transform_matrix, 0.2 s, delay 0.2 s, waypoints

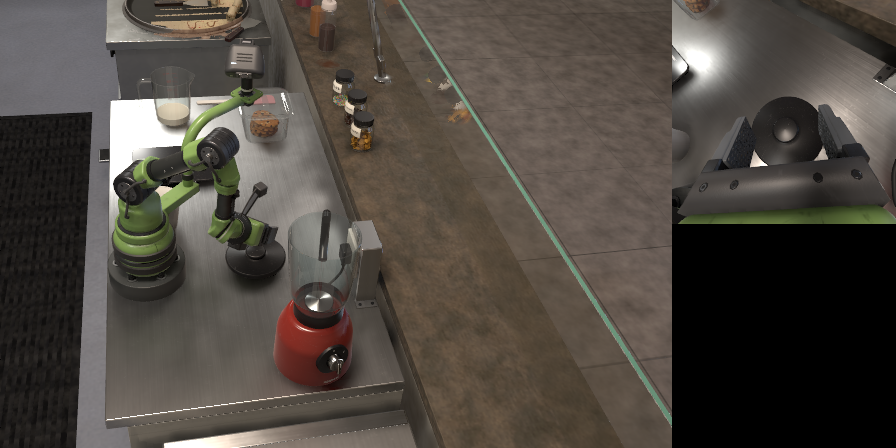R 187 175 128, -10 80 -59, 99 12 -1, 76. Camera 983 -886 1278, -37 67 -65, 84 54 8
matrix: -0.069 0.992 -0.103 0.187 0.589 0.124 0.798 0.175 0.805 -0.006 -0.593 0.128; gripper: 0.076

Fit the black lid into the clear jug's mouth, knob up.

matrix: -0.119 0.980 -0.162 0.175 0.588 0.201 0.784 0.177 0.800 -0.002 -0.600 0.099
